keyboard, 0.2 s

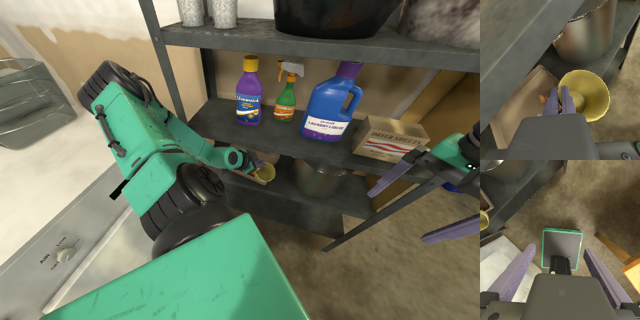R 276 265 117, 0 100 0, 46 0 -89, 80. L 92 512 436, 60 66 45, 38 27 -89, 4. Camera 708, 0 75 67, 100 0 0

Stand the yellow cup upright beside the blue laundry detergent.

L> r1 s1 x4
